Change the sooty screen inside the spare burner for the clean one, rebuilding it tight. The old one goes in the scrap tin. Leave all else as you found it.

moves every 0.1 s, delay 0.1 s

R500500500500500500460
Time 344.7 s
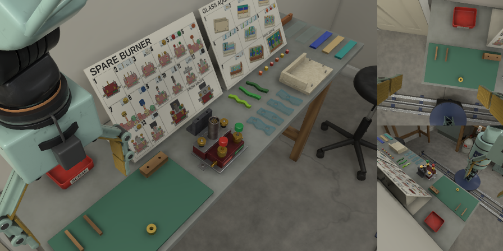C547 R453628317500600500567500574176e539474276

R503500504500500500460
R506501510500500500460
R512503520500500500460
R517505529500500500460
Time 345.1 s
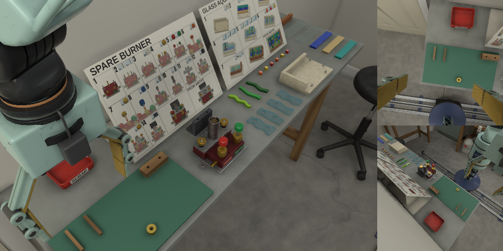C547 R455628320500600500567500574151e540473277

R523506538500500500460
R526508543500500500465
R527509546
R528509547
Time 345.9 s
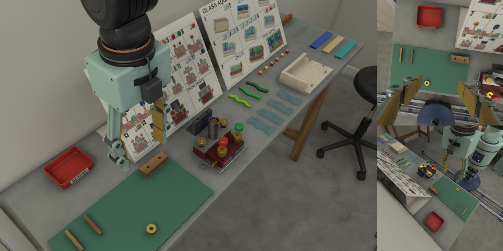C547 R477635357499600498567502574094e547477297

R528510547
R528510547
R528510546
R528510546
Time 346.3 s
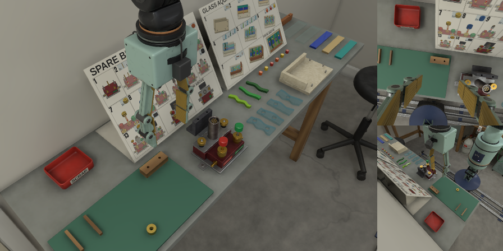C547 R489639377499600498567502574094e552481309

R527510547
R528511546
R525511544
R523509539
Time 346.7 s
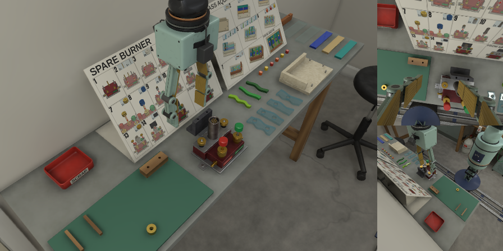C547 R501644397500600498567502574094e556486322

R518507531
R513506523
R508505513
hold
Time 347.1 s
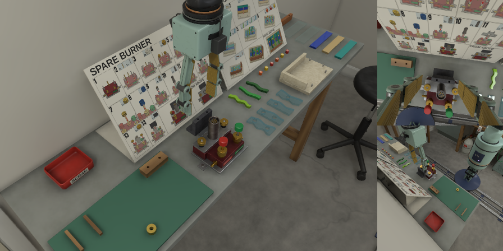C547 R508647410499600498567502574094e559491331

R500499501
hold
hold
R501507500
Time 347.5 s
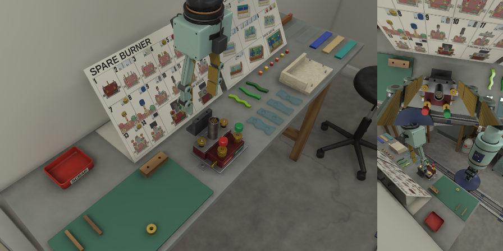C547 R508647410500600500567500574094e559491331

R502518499
R503527499
R504529499
R503526499
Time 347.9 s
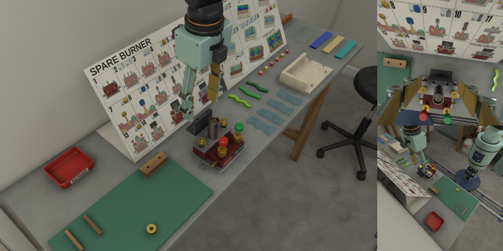C547 R509655410500600500567500574094e558494334

R502521500
R501515499
R500511500
R500506500
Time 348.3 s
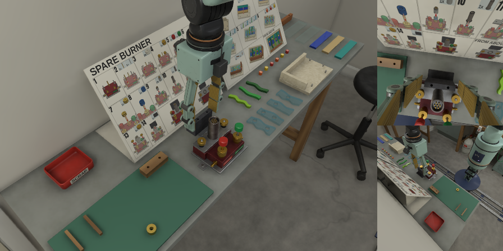C547 R510664410500600500567500574094e556498337

hold
hold
R500499500500500500460
R500500500500500500460
R500500500500500500460
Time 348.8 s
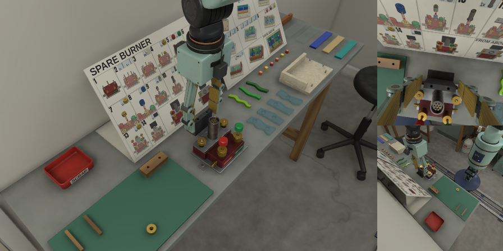C547 R510665410500600500567500574094e556499338

hold
R500500500500500500460
R500500500500500500490
R500500500500500500490
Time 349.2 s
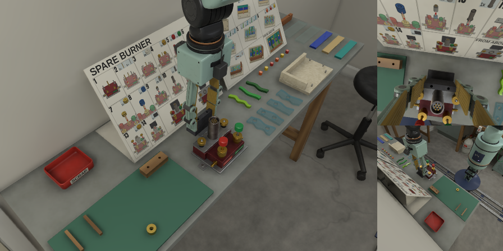C547 R510665410500600500567500574075e556499338

R500500500500500500490
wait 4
R500494500
R500487500
R500476500
R498470498
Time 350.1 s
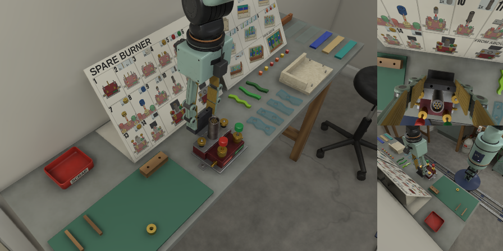C547 R510662410500600500567500574075e557497337

R491471490
R481478481
R471492472
R466502465
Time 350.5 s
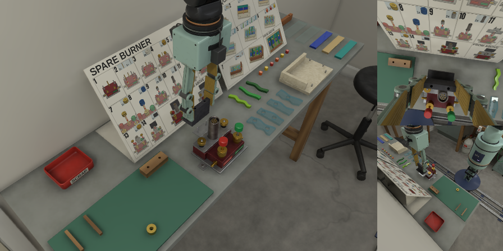C547 R506651406499600500567500574075e557491330

R463508463
R463508463
R464509463
R464511463
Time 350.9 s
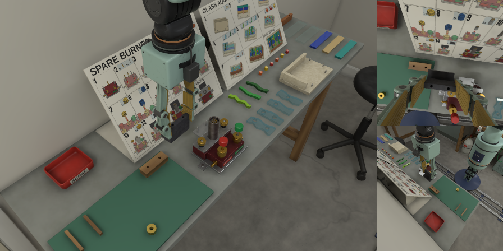C547 R491653390501600501567499574075e548491322

R465512464
R465514465
R465517465
R467520466
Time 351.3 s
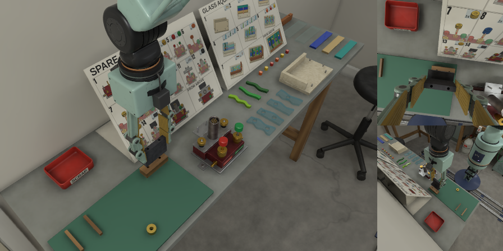C547 R476658374501600501567499574075e537493315

R472525472
R479526479
R488524488
R496518495
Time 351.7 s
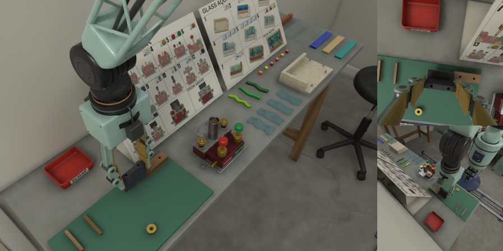C547 R464669362501600501567499574075e526499311

R500511500
R501508501500500501519
hold
hold
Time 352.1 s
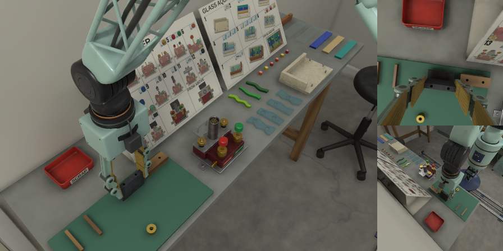C547 R462675361500600500567500574075e524502312

hold
hold
hold
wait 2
R500488500
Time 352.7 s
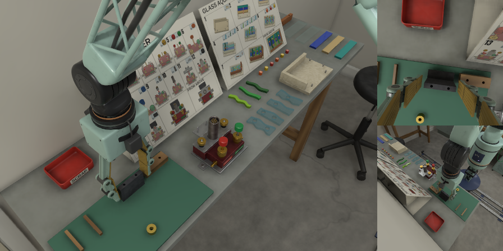C547 R462675361500600500567500574094e524502312

R501476501
R508472505
R515478510499499500460
R521485513499493500460
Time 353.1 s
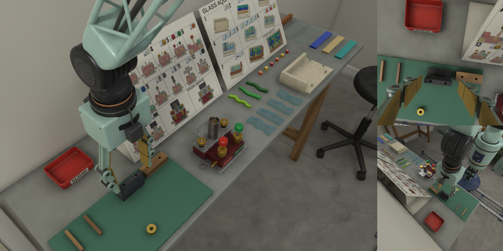C547 R465666362500600501567500575094e528497310

R523488515500487500460
R524492517500484499460
R524494517500484499462
R525496517500484499500
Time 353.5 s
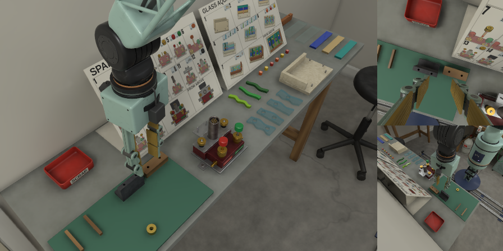C547 R475661369499600500551500586051e536493313

R526496516500484499500
R525497517500484499500
R525498517500484499500
R525499517501484499500
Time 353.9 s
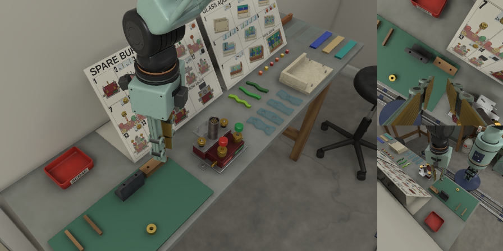C547 R486660376499600500528501596035e542491317

R526501517501484499500
R526502517500484499500
R525503517500484499500
R525504516501484499500
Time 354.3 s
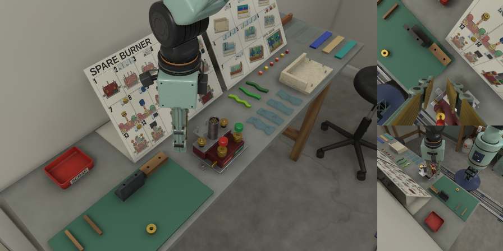C547 R497660384499600499504501600035e548490321

R525506516501485499500
R524510516500491500500
R521513515
R514516510501500499500
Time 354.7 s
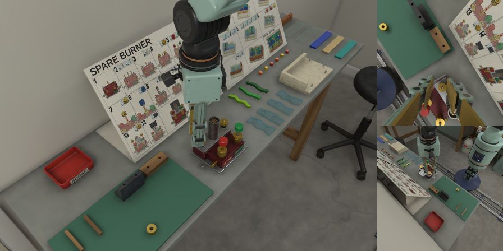C547 R507664391499600499486501599035e554491327

R506516504
R502513501
R501508500
hold
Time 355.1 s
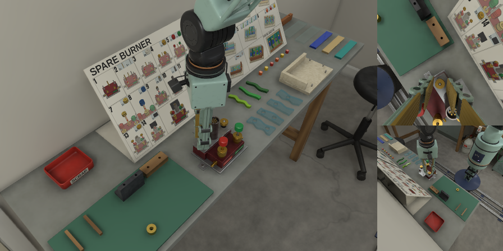C547 R510670393500600500486500599035e554494331

R499501499
hold
R500500500500500500466
hold
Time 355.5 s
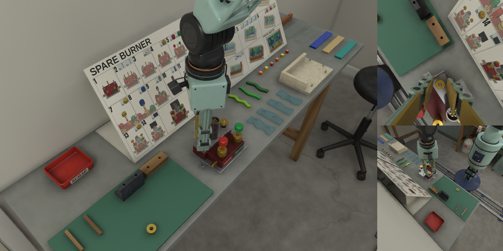C547 R510670393500600500486500599035e553495331

hold
hold
hold
hold
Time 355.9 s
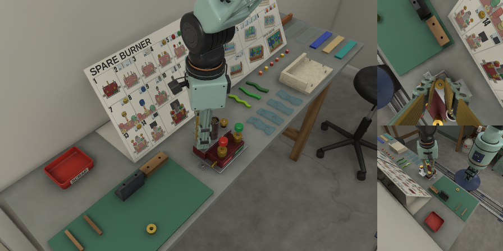C547 R510670393500600500486500599023e553495331

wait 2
R500500500500483500500
R500500500500467500500
R500500500500461500500
R500500500500460500500
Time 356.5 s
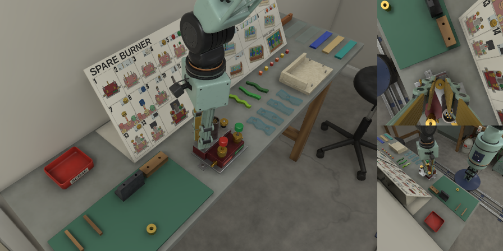C547 R510670393500600500462500593023e553495331

R500500500500467500510
R500500500500484500506
R500500500500496500500
hold
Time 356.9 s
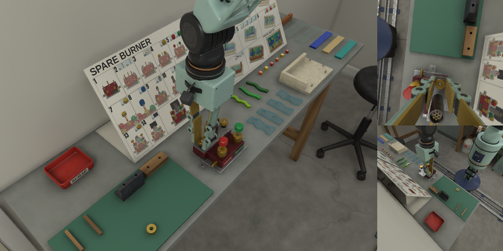C547 R510670393500600500426500567033e553495331

hold
hold
R496500497
R488500491
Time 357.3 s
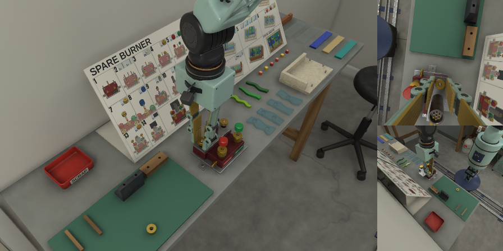C547 R510670393500600500426500567029e553495331

R491500496
R511500516
R523500525
R520499515
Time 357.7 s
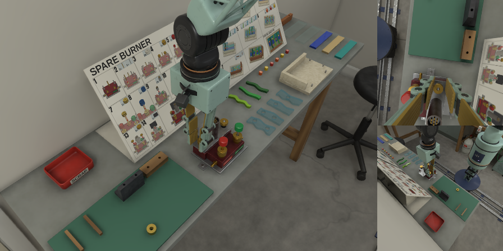C547 R509670393501600500426501567030e552495331

R503500494
R484500476
R475500473
R481500486
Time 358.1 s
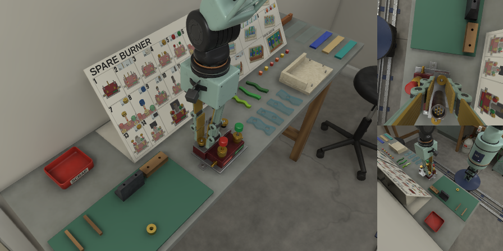C547 R511670392499600499426500567030e554494331

R498500507
R517500525
R525500527
R519500515
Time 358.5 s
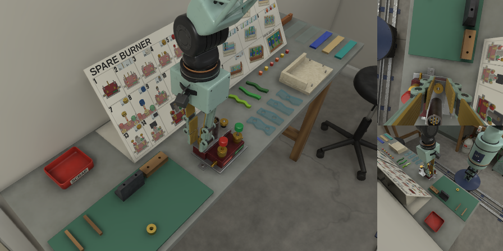C547 R509670393501600500426501567030e552495331

R503500494
R484500475
R475500473
R481500485
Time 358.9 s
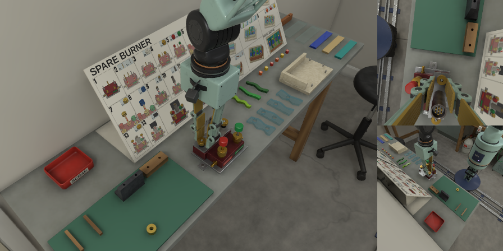C547 R511670393499600500426500567029e554494331

R497500507
R517501525
R525500527
R519500515
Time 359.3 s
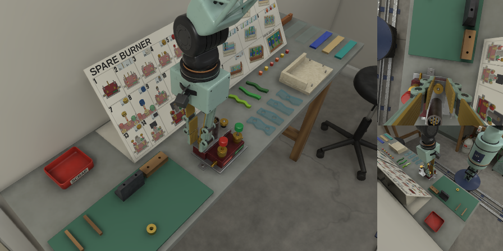C547 R509670393501600500426501567029e552495331

R503500493
R484500475
R475500473
R481500486
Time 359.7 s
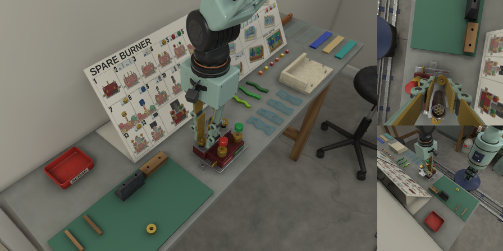C547 R511670393499600500426500567030e554494331

R497500507
R517500525
R525500527
R519500515
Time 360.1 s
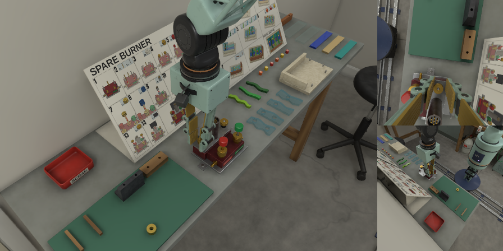C547 R509670393501600500426501567030e552495331

R503500493
R484500475
R475500473
R481500485
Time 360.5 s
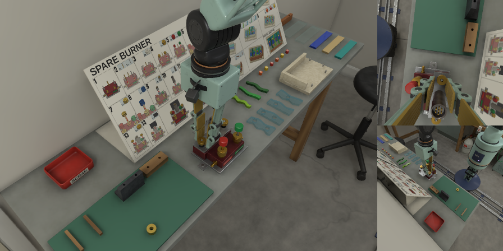C547 R511670393499600499426500567030e554494331

R497500507
R516501525
R525500527
R519500514
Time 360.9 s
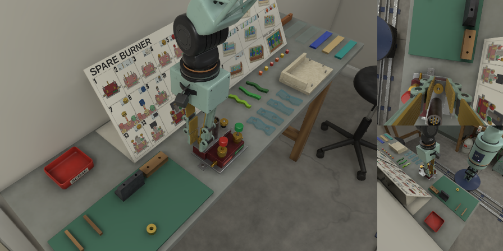C547 R509670393501600500426501567030e552495331

R503500493
R483500475
R475500473
R481500486
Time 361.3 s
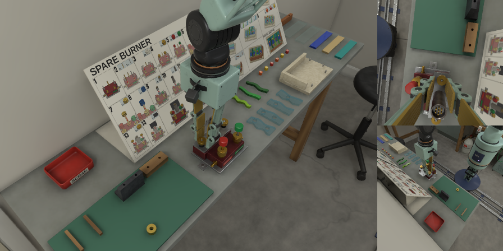C547 R511670393499600500426500567030e554494331

R497500507
R517500525
R525500527
R519500515
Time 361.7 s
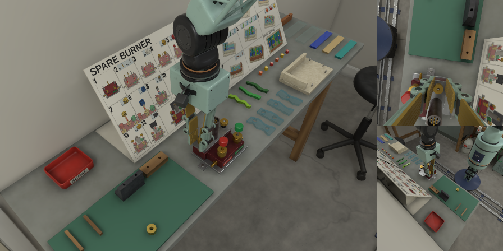C547 R509670393501600500426501567030e552495331

R503500493
R484500475
R475500473
R481500485
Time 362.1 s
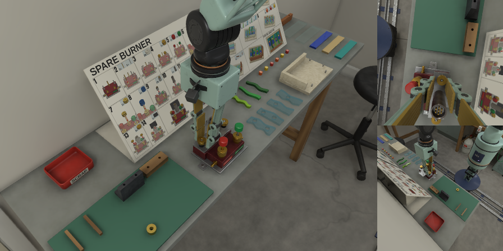C547 R511670393499600500426500567030e554494331

R497500507
R517500525
R525500527
R519501514
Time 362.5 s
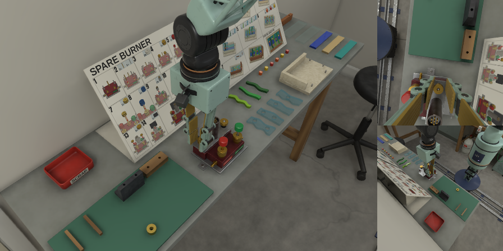C547 R509670393501600500426501567030e552495331

R503500493
R483499475
R475499473
R481500486
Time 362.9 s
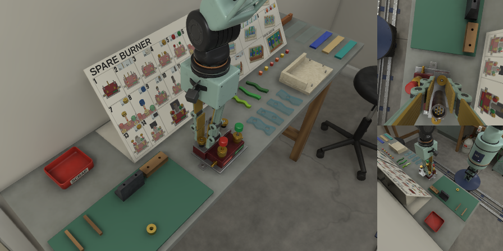C547 R511670392499600500426500567030e554494331

R498501507
R517501525
R521499525
R507498506
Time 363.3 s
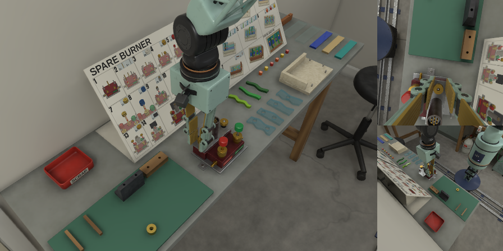C547 R509670393501600500426501567029e552495331

R493497489
R494497490
hold
hold
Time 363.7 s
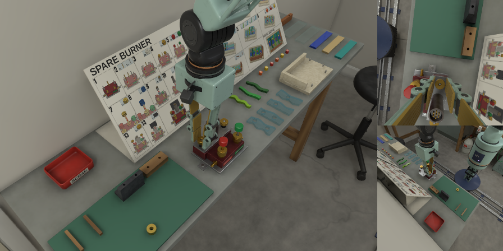C547 R510669393500600500426500567029e554494331

R500501499500500500471
hold
R500500500
hold
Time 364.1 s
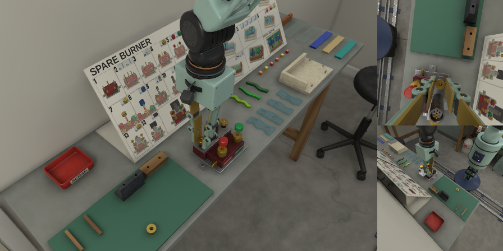C547 R510669393500600500426500567024e554494331

hold
hold
R500499500500496500500
R500497500500489500500
